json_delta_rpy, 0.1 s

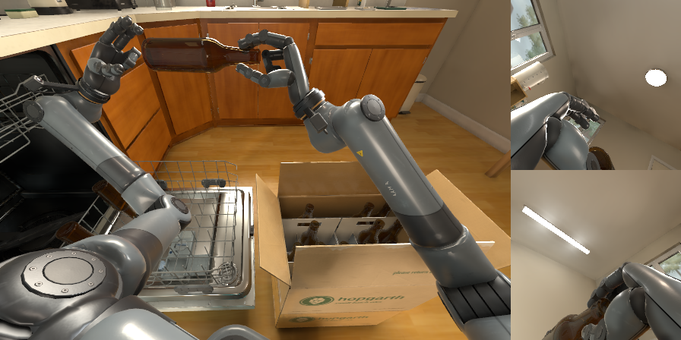R 500 221 907, -18 98 9, 53 2 85, 20, tips 16 26 123, 25 64 125, 6 62 125, -14 43 56. L 438 463 914, -1 -95 30, -78 -18 -60, 84, tips 17 4 124, 28 -97 125, 6 -97 125, -13 -40 67. Base. Head 24 42. Camera 126 34 994, 68 30 -67, 41 -91 0

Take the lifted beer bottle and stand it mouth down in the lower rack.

{"right": {"grip": 0.06}, "left": {"position": {"x": 9.1, "y": -3.9, "z": -9.6}, "rotation": {"roll": -3.0, "pitch": -0.9, "yaw": -2.2}}}
